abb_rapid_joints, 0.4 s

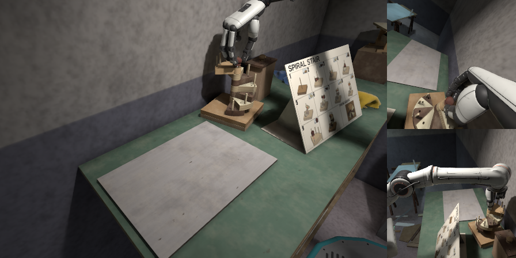R joints 26 48 44 8 94 -106, 765 -190 1090, -1 0 -100, 67 74 -1, 19, tips 21 46 176, 34 86 178, 8 86 177, -15 61 79, -31 59 72. Torso joints 530. Base. Camera 525 635 1349, 38 -73 -56, -89 -46 -1
MoveAbsJ [25.6,47.9,44.0,7.5,94.3,-105.9], vmax, fine, tool0;
g_MoveTo 19.0;
Set_thumb [20.9,45.7,175.9];
Set_index [33.5,86.1,177.6];
Set_middle [8.1,85.9,177.1];
Set_ring [-14.7,61.2,79.2];
Set_little [-31.1,59.3,71.9];
Set_torso [530.0];
Set_base [0.0,0.0,0.0];

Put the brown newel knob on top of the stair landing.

MoveAbsJ [25.6,47.0,46.5,8.6,91.7,-105.0], vmax, fine, tool0;
g_MoveTo 4.2;
Set_thumb [22.7,67.6,168.9];
Set_index [31.1,73.2,173.5];
Set_middle [8.1,74.9,173.1];
Set_ring [-14.7,61.3,78.9];
Set_little [-30.3,58.9,72.3];
Set_base [0.0,0.2,0.0];
